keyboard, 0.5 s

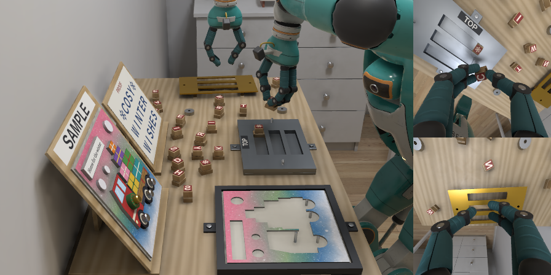R 44 455 1252, -1 100 0, -100 -1 -7, 20, tips 0 -19 146, 12 18 147, -12 19 146. L 146 466 1021, -14 99 0, -57 -8 82, 12, tips 0 15 144, 12 -12 145, -12 -17 146. Base. Camera 1408, 0 49 87, 100 1 0

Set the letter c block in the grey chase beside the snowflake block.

L> a22 f23 s63 i6 q32 j2 x12 thumb 0 3 2 index 0 -2 0 middle 0 -2 1
